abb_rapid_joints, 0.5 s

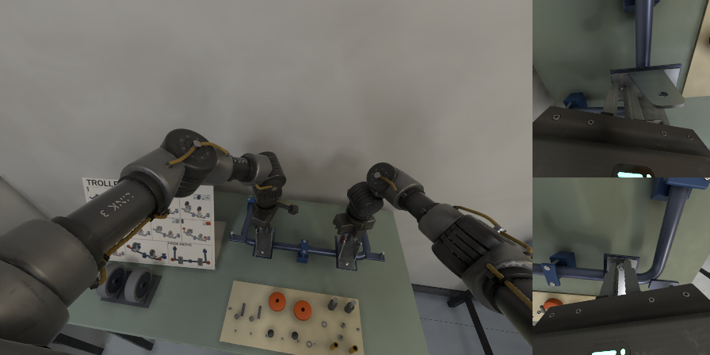R joints 56 14 -63 51 -79 -35 95, 577 -189 85, 0 0 -100, 34 -94 0, 12. L joints 77 -3 -127 53 -53 10 -135, 575 80 84, 0 0 -100, -95 31 0, 12. Torso joints 926. Base. Camera 129 12 816, 68 10 -73, 15 -99 0
T_ROB_R: MoveAbsJ [56.0,14.2,-62.6,50.5,-79.5,-35.5,94.8], vmax, fine, tool0;
T_ROB_R: g_MoveTo 12.0;
T_ROB_L: MoveAbsJ [77.0,-2.9,-126.7,52.9,-53.0,9.7,-134.7], vmax, fine, tool0;
T_ROB_L: g_MoveTo 12.0;
Set_torso [925.5];
Set_base [0.0,0.0,0.0];

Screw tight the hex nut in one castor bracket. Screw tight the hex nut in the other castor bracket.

T_ROB_R: MoveAbsJ [55.7,14.2,-61.5,50.6,-79.8,-36.2,99.0], vmax, fine, tool0;
T_ROB_R: g_MoveTo 27.0;
T_ROB_L: MoveAbsJ [77.5,-3.0,-127.9,53.7,-52.0,9.9,-138.3], vmax, fine, tool0;
T_ROB_L: g_MoveTo 27.0;
Set_base [-0.1,0.0,0.0];
